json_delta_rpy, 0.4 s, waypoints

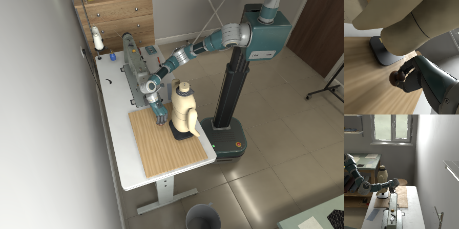R 263 -556 70, 12 -12 -99, 71 71 0, 18, tips 14 29 125, 22 63 127, 4 62 125, -13 55 122, -28 56 109. Base. Camera 1059 -548 1102, -63 5 -78, 7 100 1

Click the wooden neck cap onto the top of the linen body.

{"arm": {"position": {"x": -0.1, "y": 0.0, "z": 2.3}, "rotation": {"roll": -0.4, "pitch": -0.3, "yaw": 0.0}, "grip": 0.04, "thumb": {"thumb_x": 3.9, "thumb_y": 26.2, "thumb_z": -9.1}, "index": {"index_x": -1.6, "index_y": -16.7, "index_z": -6.1}, "middle": {"middle_x": 1.0, "middle_y": -6.0, "middle_z": -2.0}, "ring": {"ring_x": 0.0, "ring_y": -0.1, "ring_z": 0.0}, "little": {"little_x": 0.1, "little_y": 0.0, "little_z": 0.0}}, "base": {"forward": 0.7, "left": 0.4, "turn_left": 0.0}}
